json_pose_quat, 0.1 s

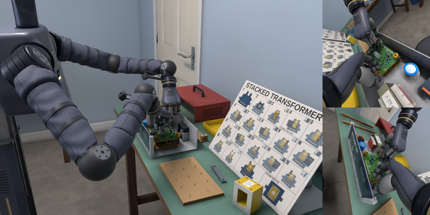R 457 -101 895, 0 -1 -100, 63 78 -1, 15, tips 13 31 124, 23 62 125, 5 61 124, -9 41 57, -21 41 51. L 533 14 897, 0 1 -100, 15 99 1, 16, tips 16 -31 123, 24 -62 124, 7 -62 124, -10 -41 57, -22 -41 52. Base. Camera 244 -1076 1397, 22 90 -37, 97 -24 -2
{"right": {"position": [0.457, -0.101, 0.895], "rotation": [0.000, -0.333, -0.943, 0.004], "gripper": 0.015, "thumb": [0.013, 0.031, 0.124], "index": [0.023, 0.062, 0.125], "middle": [0.005, 0.061, 0.124], "ring": [-0.009, 0.041, 0.057], "little": [-0.021, 0.041, 0.051]}, "left": {"position": [0.533, 0.014, 0.897], "rotation": [0.001, -0.076, -0.997, -0.006], "gripper": 0.016, "thumb": [0.016, -0.031, 0.123], "index": [0.024, -0.062, 0.124], "middle": [0.007, -0.062, 0.124], "ring": [-0.010, -0.041, 0.057], "little": [-0.022, -0.041, 0.052]}, "base": [0.000, 0.000, 0.000]}

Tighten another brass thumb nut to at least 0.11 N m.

{"right": {"position": [0.457, -0.101, 0.896], "rotation": [0.000, -0.128, -0.992, 0.002], "gripper": 0.016, "thumb": [0.014, 0.031, 0.124], "ring": [-0.009, 0.042, 0.056]}, "left": {"rotation": [0.001, 0.131, -0.991, -0.002], "gripper": 0.015, "thumb": [0.016, -0.032, 0.123], "index": [0.024, -0.061, 0.124], "little": [-0.021, -0.041, 0.051]}}
